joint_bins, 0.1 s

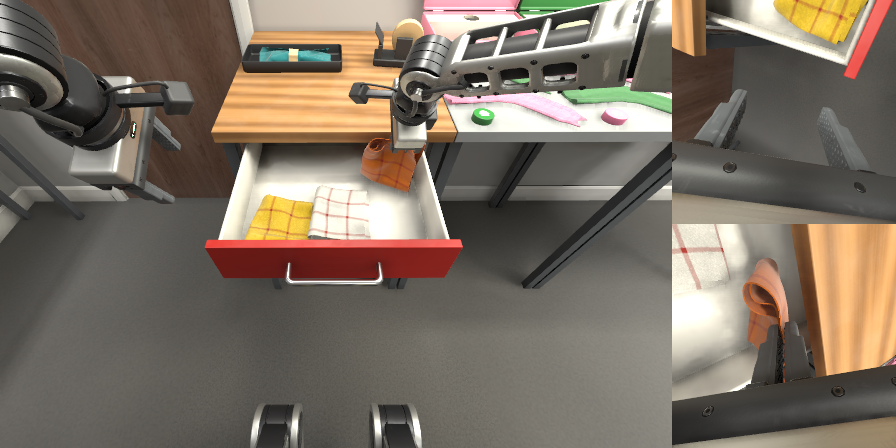R joints 100 23 -118 81 -104 53 -24, 604 -117 809, 47 0 -88, 88 1 47, 4. L joints 121 62 -121 128 -104 68 -21, 430 238 891, 43 0 -90, -90 -1 -43, 70. Torso joints 306. Base. Head 0 52. Camera 115 0 1172, 62 0 -79, 0 -100 0

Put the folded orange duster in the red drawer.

127 128 128 130 128 128 129 4 128 128 128 128 128 128 128 162 128 128 128 128 128 128
